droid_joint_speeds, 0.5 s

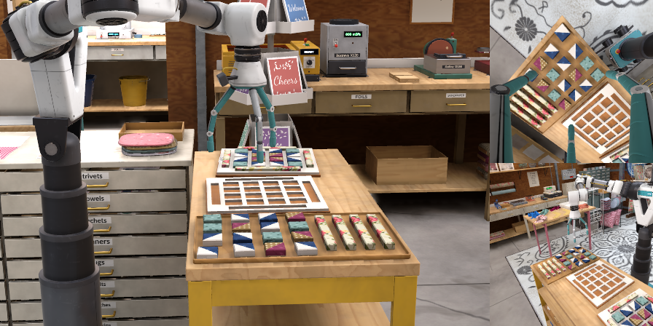R joints 114 49 -113 120 100 -79 -46, 512 -194 210, 0 0 -100, -39 92 0, 160, tips 0 -86 200, 75 43 200, -75 43 200. Torso joints 404. Base. Camera 659 -1818 605, -9 96 -25, 100 9 -1

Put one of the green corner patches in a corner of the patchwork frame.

[-0.28, -0.06, -0.16, -0.35, -0.21, 0.25, -0.26, 0.32, 0.000, 0.038, 0.000, -0.032, -0.019, 0.000, 0.032, -0.019, 0.000, 0.000, 0.000, 0.000, 0.000]
